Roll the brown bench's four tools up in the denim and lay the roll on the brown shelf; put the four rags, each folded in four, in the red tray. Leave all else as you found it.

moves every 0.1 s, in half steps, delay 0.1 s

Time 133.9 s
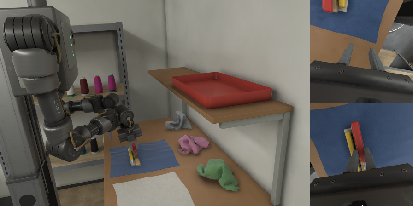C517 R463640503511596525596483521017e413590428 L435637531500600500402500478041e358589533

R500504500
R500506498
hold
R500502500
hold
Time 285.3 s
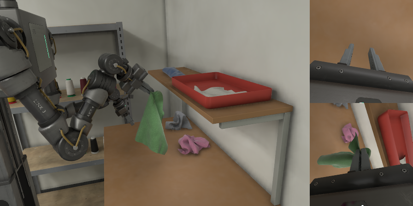C517 R492559475562564545571430502003e421585420 L456628563544589510522500402039e366591518

hold
hold
hold
hold
hold
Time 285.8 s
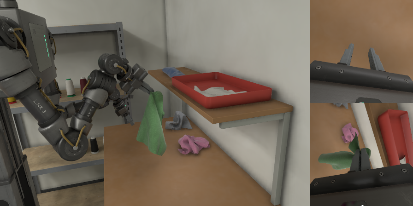C517 R492559475562564545571430502003e421585420 L456628563544589510522500402039e366591518

hold
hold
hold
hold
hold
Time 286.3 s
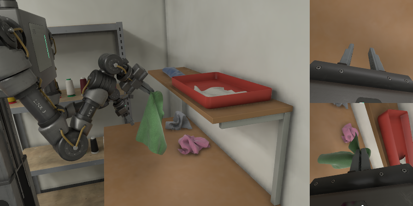C517 R492559475562564544571430502003e421585420 L456628563544589510522500402039e366591518

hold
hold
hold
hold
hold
